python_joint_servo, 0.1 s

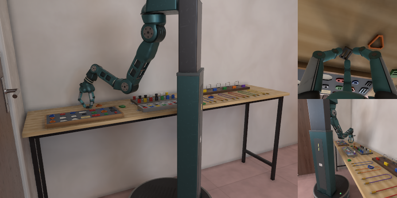R joints 13 25 92 23 -83 147, 558 -69 27, 0 0 -100, -91 -41 0, 34, tips 0 -24 153, 22 13 153, -23 13 152. Torso joints 615. Base. Camera -294 1246 426, 30 -92 -24, -95 -31 -3
arm.servo_j([0.234, 0.430, 1.598, 0.405, -1.452, 2.561])
arm.gripper.move(0.034)
arm.move_thumb(0.000, -0.024, 0.153)
arm.move_index(0.022, 0.013, 0.153)
arm.move_middle(-0.023, 0.013, 0.152)
torso.move(0.615)
base.move(0.000, 0.000, 0.000)

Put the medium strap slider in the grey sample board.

arm.servo_j([0.174, 0.438, 1.708, 0.392, -1.549, 2.623])
arm.gripper.move(0.019)
arm.move_thumb(0.000, -0.023, 0.152)
arm.move_index(0.020, 0.012, 0.152)
arm.move_middle(-0.020, 0.012, 0.152)
